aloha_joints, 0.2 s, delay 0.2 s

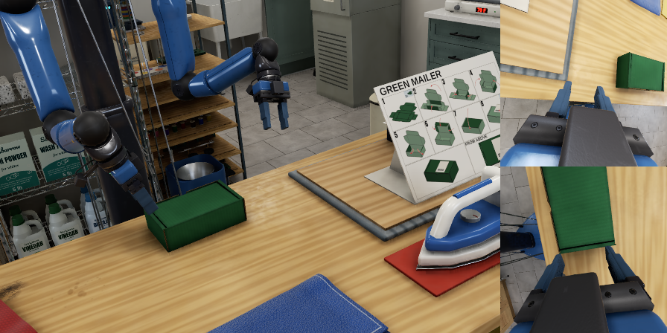R joints -1 14 98 21 -110 -80, 516 -132 1027, 1 34 -94, 100 -3 0, 80. L joints 31 -6 124 31 -97 -24, 449 306 1067, 51 -29 -81, -12 -96 26, 46. Torso joints 830. Base. Camera 1598 -450 1624, -78 44 -44, 54 84 -11
[0.542, -0.099, 2.166, 0.539, -1.701, -0.415, 0.49, -0.016, 0.249, 1.708, 0.370, -1.917, -1.388, 0.85, 0.830, 0.000, 0.000, 0.000]

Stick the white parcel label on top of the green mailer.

[0.815, -0.031, 2.015, 0.716, -1.552, -0.157, 0.43, -0.017, 0.249, 1.707, 0.369, -1.916, -1.388, 0.85, 0.830, 0.000, 0.000, 0.000]
